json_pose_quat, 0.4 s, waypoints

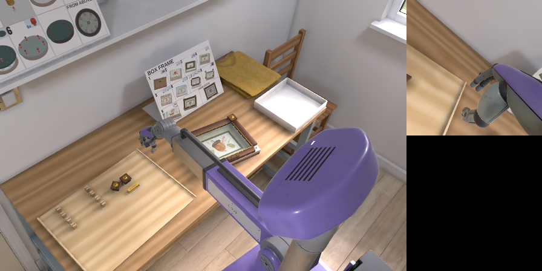R 820 19 101, 0 0 -100, 99 11 0, 46, tips 15 17 122, 24 78 123, 6 78 123, -8 31 78, -18 32 70. Base. Camera -173 553 1390, 52 -44 -73, -60 -80 6
{"arm": {"position": [0.820, 0.019, 0.101], "rotation": [0.001, 0.666, 0.746, -0.002], "gripper": 0.046, "thumb": [0.015, 0.017, 0.122], "index": [0.024, 0.078, 0.123], "middle": [0.006, 0.078, 0.123], "ring": [-0.008, 0.031, 0.078], "little": [-0.018, 0.032, 0.070]}, "base": [0.000, 0.000, 0.000]}

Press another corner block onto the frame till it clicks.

{"arm": {"position": [0.776, 0.160, 0.085], "rotation": [0.001, 0.635, 0.773, 0.003], "little": [-0.018, 0.033, 0.070]}}
